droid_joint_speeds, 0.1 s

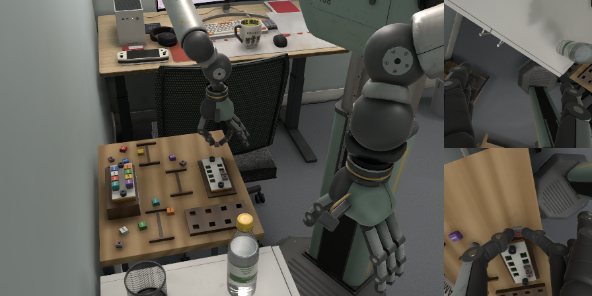R joints 68 63 -117 131 -58 -37 8, 259 -271 870, 0 0 -100, -78 63 0, 10, tips 0 -15 145, 23 89 140, 0 13 147, -23 84 142. L joints -51 133 38 114 -61 15 -121, 484 308 1095, 0 0 -100, 0 -100 0, 126, tips 0 76 145, 23 -74 147, 0 -74 147, -23 -74 147. Torso joints 872. Camera 935 525 1629, -53 -60 -60, -76 65 1

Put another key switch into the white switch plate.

[0.14, -0.87, 0.16, -0.24, -0.49, 0.27, 0.45, 1.00, 0.000, 0.000, 0.000, 0.000, 0.000, 0.000, 0.000, 0.000, 0.000, 0.000, 0.000, 0.000, 0.02, -0.01, 0.00, 0.03, -0.01, -0.01, 0.01, 0.00, 0.000, 0.000, 0.000, 0.000, 0.000, 0.000, 0.000, 0.000, 0.000, 0.000, 0.000, 0.000, -0.001]
